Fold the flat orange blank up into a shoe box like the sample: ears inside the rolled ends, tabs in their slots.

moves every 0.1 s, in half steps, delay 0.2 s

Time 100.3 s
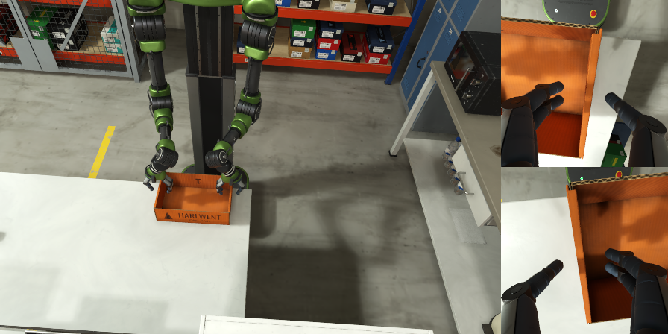C550 R416857510506600498600493496062t500460645i512539647m488539647e413807595 L498857509493600498600507497061t500540646i512461646m488461647e517807591

R449426524480504489500 L553426518481496511500
R468456517 L532458513
L517480506494498503500
hold
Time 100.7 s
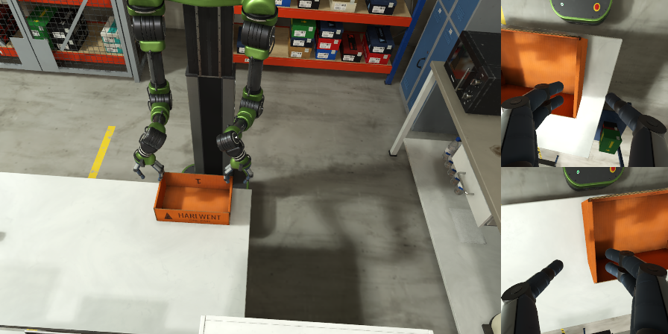C550 R407841513513598487599487495062t500460645i512539647m488539647e411807602 L507841511487598488599513498062t500540646i512461646m488461647e520807599

hold
L500500500
hold
hold
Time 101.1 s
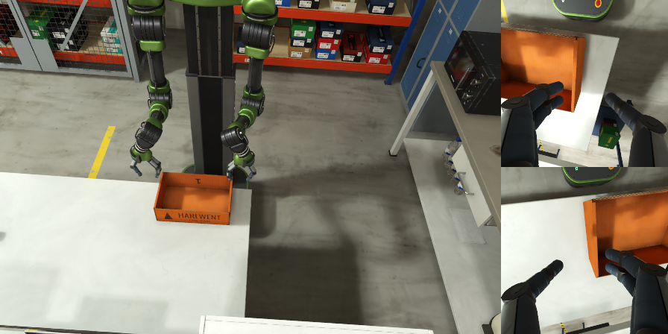C550 R406839513514598486599486495062t500460645i512539647m488539647e411807602 L508839511486598487599514498062t500540646i512461646m488461647e520807599

hold
R501500504
R501500504
hold
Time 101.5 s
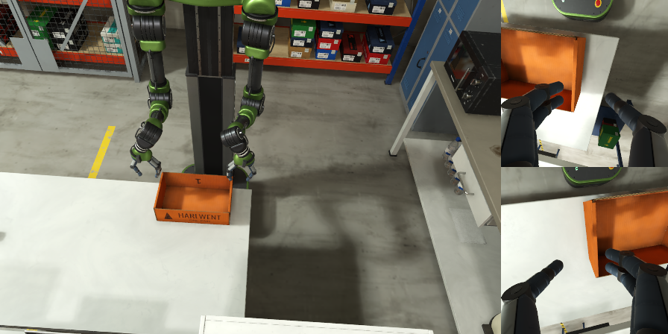C550 R406839513513598486599486495062t500460645i512539647m488539647e411807602 L508839512486598487599514498062t500540646i512461646m488461647e520807599

hold
hold
hold
hold
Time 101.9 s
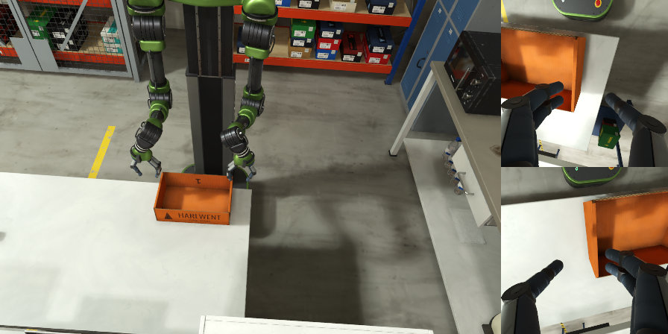C550 R406839513513598486599486495062t500460645i512539647m488539647e411807603 L508839511486598487599514498062t500540646i512461646m488461647e520807599

hold
hold
hold
hold
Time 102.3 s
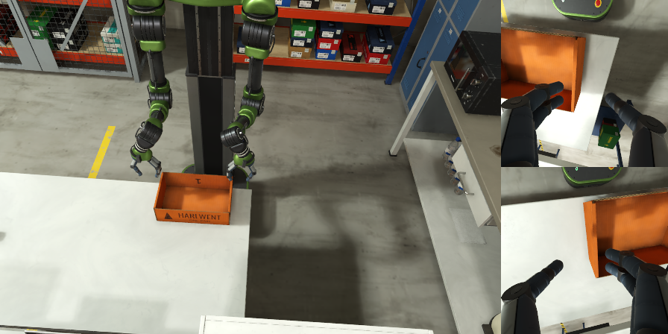C550 R406839513513598486599486495062t500460645i512539647m488539647e411807603 L508839511486598487599514498062t500540646i512461646m488461647e520807599

hold
hold
hold
hold
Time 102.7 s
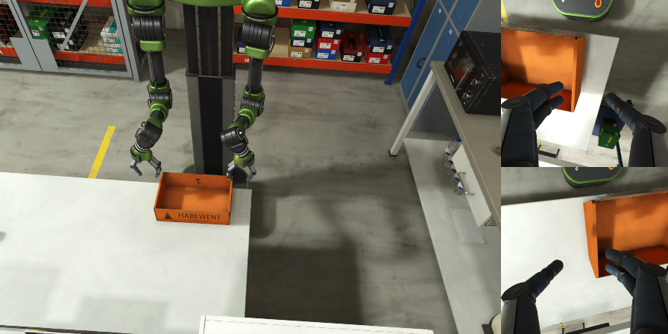C550 R406839513513598486599486495062t500460645i512539647m488539647e411807603 L508839511486598487599514498062t500540646i512461646m488461647e520807599

done
